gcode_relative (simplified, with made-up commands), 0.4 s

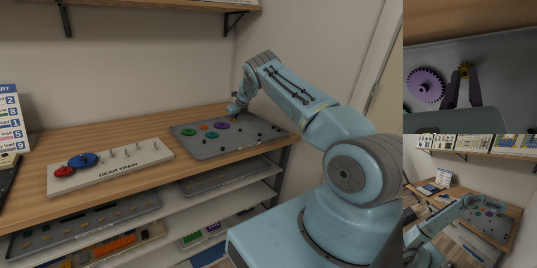R 768 -244 29, 40 3 -92, 7 -100 0, 18. Camera -67 413 455, 79 -42 -45, -47 -88 1

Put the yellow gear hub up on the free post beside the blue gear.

G91 G1 X-0.1 Y1.9 Z26.9 A0.0 B0.0 C0.0 S0.0
